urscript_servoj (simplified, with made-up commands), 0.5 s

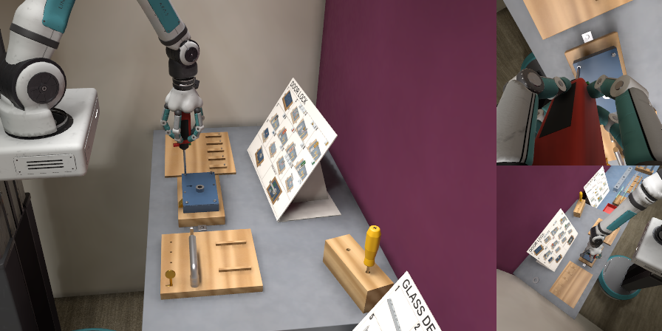R joints -36 24 127 3 30 110, 387 249 1016, -2 2 -100, 23 -97 -2, 39, tips 0 -29 146, 23 -5 145, 10 24 144, -19 20 145, -28 -12 146. Torso joints 826. Base. Camera 355 -1101 1713, 14 85 -51, 99 -15 2
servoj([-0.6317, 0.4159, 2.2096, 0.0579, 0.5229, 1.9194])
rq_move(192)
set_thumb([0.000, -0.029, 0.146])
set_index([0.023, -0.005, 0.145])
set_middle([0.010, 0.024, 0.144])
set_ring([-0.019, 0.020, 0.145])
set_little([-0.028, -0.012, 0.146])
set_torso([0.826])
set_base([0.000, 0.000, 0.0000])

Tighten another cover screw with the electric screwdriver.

servoj([-0.6318, 0.4229, 2.2135, 0.0596, 0.5105, 1.9185])
rq_move(217)
set_thumb([0.000, -0.002, 0.131])
set_index([-0.008, 0.006, 0.123])
set_middle([-0.004, -0.006, 0.124])
set_ring([0.001, -0.008, 0.124])
set_little([0.007, -0.001, 0.124])
